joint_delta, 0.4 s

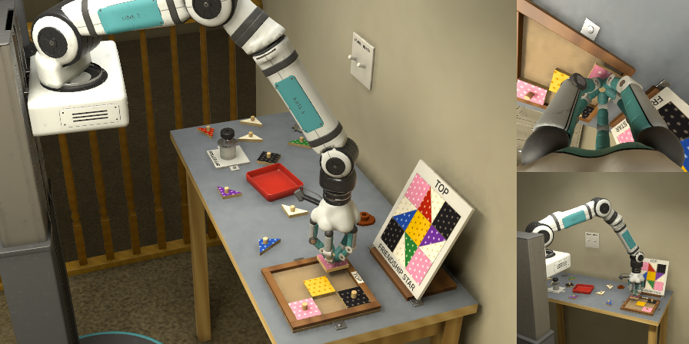R joints 31 65 81 0 34 -14, 573 -307 52, 0 0 -100, 95 -30 0, 6, tips 0 -12 146, 10 -3 146, 6 8 146, -7 9 146, -11 -4 146. Torso joints 890. Base. Camera 112 -1512 1060, 20 83 -53, 97 -24 0

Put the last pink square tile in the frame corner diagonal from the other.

R499503499500497502494t500509494i485506490m491488491r508488491l515505490 B500500500
